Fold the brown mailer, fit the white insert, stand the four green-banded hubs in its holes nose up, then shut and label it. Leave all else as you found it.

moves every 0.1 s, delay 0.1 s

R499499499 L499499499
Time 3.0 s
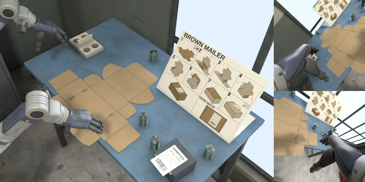C548 R450727406500600500595500533096t515488623i521606624m504606625r487607622l472604602e373729394 L408709504500600500405500467096t515512623i521394624m504394625r487393622l472396602e326709500

B501501505
B503505517
B507509533
R499500501 B510513547
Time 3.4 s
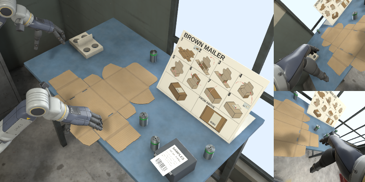C548 R449726414500600500593500537096t515488623i521606624m504606625r487607622l472604602e372729398 L402709509500600500407500463096t515512623i521394624m504394625r487393622l472396602e320709502

B512517558
B512519565
L499499498 B513519568
B512518565
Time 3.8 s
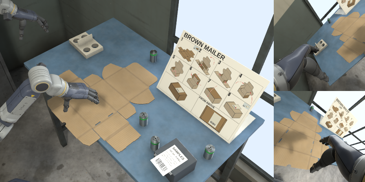C548 R441727446500600499584500555096t515488623i521606624m504606625r487607622l472604602e368729415 L376709530500600500416500445096t515512623i521394624m504394625r487393622l472396602e297709506

B511516558
B509513547
B507509534
B503505518
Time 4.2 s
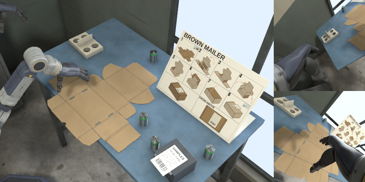C548 R430727468500600499575500566096t515488623i521606624m504606625r487607622l472604602e363729426 L354709542500600500425500434096t515512623i521394624m504394625r487393622l472396602e279709507

hold
hold
hold
hold
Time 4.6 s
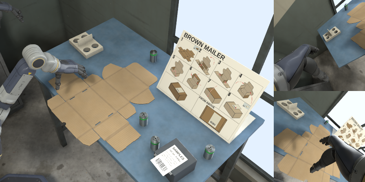C548 R430726469500600500574500567096t515488623i521606624m504606625r487607622l472604602e363729427 L353709542500600500426500433096t515512623i521394624m504394625r487393622l472396602e278709507

hold
hold
hold
hold
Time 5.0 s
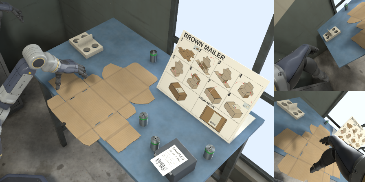C548 R430727469500600500574500567096t515488623i521606624m504606625r487607622l472604602e363729427 L352709542500600500426500433096t515512623i521394624m504394625r487393622l472396602e278709507

Lt507496501i500497499m500499500
Lt537473501i501491496m500491499r500496499
Lt557443487i503475486m500478495r498487495l497496497
Lt549419467i505470479m500461483r496472485l494491493
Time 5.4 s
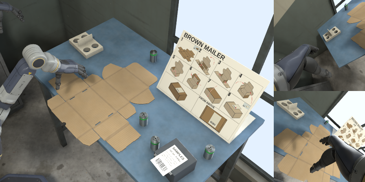C548 R430727469500600500574500567096t515488623i521606624m504606625r487607622l472604602e363729427 L353709542500600500426500433081t565474619i523378616m504377622r486384618l471394602e278709507

Lt509414453i505473478m500465479r496470480l490484486
Lt485440464l491484485
Li501492491m500492491r499490491l494489489
Lt488488491r499495495
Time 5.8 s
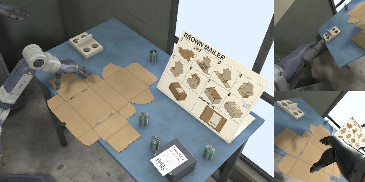C548 R430727469500600500574500567096t515488623i521606624m504606625r487607622l472604602e363729427 L353709542500600500426500433032t563401577i527361602m504348603r483358600l461380589e278709507

Lt493495497l499497496
Rt507504501i500503499m500501500
Rt537527501i501509496m500509499r500504499 Lt498499500
Rt558557487i503525486m500522495r499513495l497504497 Lt499500501
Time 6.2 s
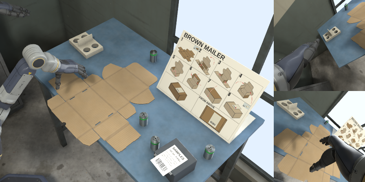C548 R430727469500600500574500567096t528495625i521609623m504609625r487608621l472604602e363729427 L353709542500600500426500433027t556396574i526360602m504347602r482355597l461378587e278709507

Rt549581467i505530479m500538483r496528485l494509493
Rt509586453i504527478m500535479r496530480l490516486
Rt485560464r497521484l491516485
Rt481531481m501509491r498510490l494511489
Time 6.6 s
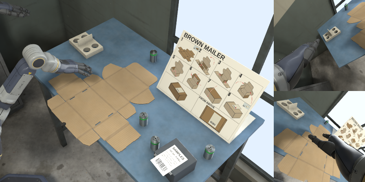C548 R430727469500600500574500567038t569592582i526638603m504650605r483640602l463617592e363729427 L353709542500600500426500433028t555396575i526360602m504347602r482355597l461378587e278709507

Rt492511491i501505494r499505495
Rt493505498l499503496
R500499499
R501497500501499499500
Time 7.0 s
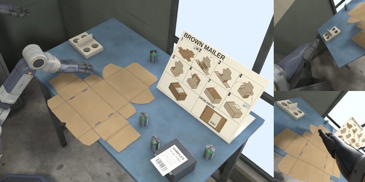C548 R430727469500600500574500567028t557603574i526640601m505653602r482645597l461622587e363729427 L353709542500600500426500433028t555396575i526360602m504347602r482355597l461378587e278709507

R503492502502499498500e506500502
R505487503503498497500t501500500e510500503
R507483505505497496500t501500500e513499504
R509479506506496495500t499500500e516499505
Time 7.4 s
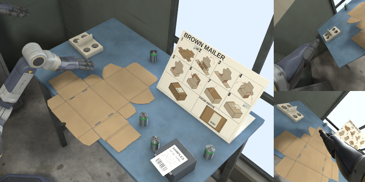C548 R432720472506600505571492570028t557603574i526640601m505653602r482645597l461622587e367729428 L353709542500600500426500433028t555396575i526360602m504347602r482355597l461378587e278709507

R510475507506495494500e520499506
R510471508507493492500l499502497e523498506
R511467508507492490500e526499505
R510465507507492489500e530498504
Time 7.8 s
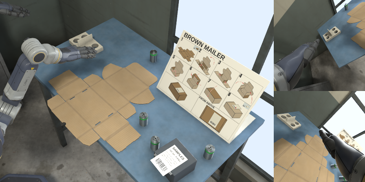C548 R437709476516598515563479575028t555604574i526640601m505653602r482645597l460622587e376728431 L353709542500600500426500433028t555396575i526360602m504347602r482355597l461378587e278709507

R509464506506491488500l500502498e534498503
R508464506505490486500e537498501
R507465505503489484500l500502497e539498499
R505468504501488483500l499502498e542498496
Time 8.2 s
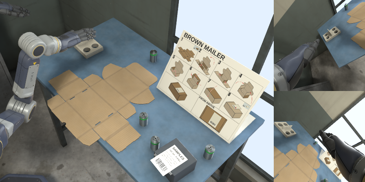C548 R441693479533591524545462581028t556604574i526640601m505653602r482645597l461623585e392727431 L353709542500600500426500433028t555396575i526360602m504347602r482355597l461378587e278709506

R503472503499488482500e544497493
R502479502496488482500e543497490
R502486502494487482500e546496485
R504491501493488484500l500499501e550494480
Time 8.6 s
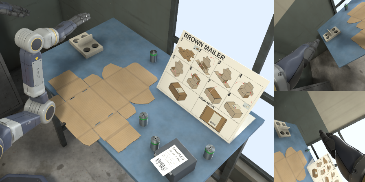C548 R443683481553581527517459590028t556604574i526640601m505653602r482645597l460624584e412725427 L353709542500600500426500433028t555396575i526360602m504347602r482355597l461378587e278709506

R508496500494490488500e549492476
R513500498495493493500e548491472
R516504496496495497500e546489468
R519509493496497500500e544488463
